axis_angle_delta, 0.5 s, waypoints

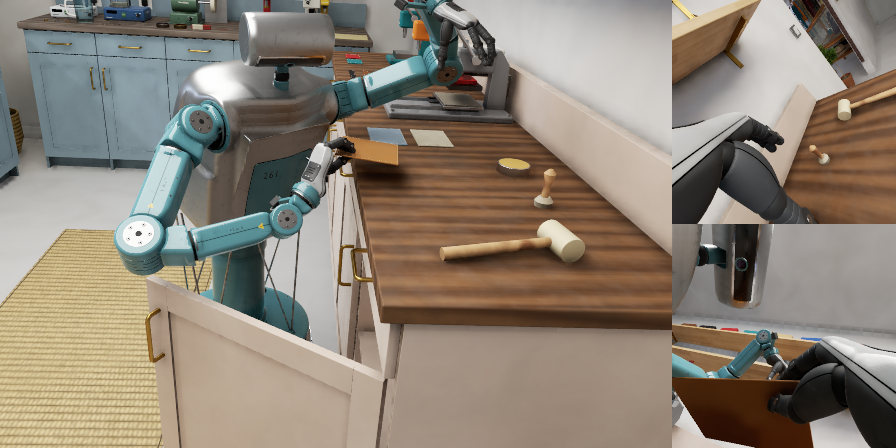R 427 -25 553, 2 100 -2, 1 2 100, 0, tips 16 41 124, 22 53 125, 7 54 126. L 539 220 745, 26 0 -97, -97 0 -26, 96, tips 15 12 123, 21 -106 124, 4 -106 125. Camera 1200 -938 965, -59 68 -44, 73 68 6

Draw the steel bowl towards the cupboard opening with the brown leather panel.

right position: -1.4 -8.6 2.7; rotation: -0.89 0.46 0.07 15.7; thumb: 0.3 3.2 -1.7; index: -0.3 -2.0 -1.0; middle: -0.2 -1.3 -0.7
left position: 0.0 0.0 0.0
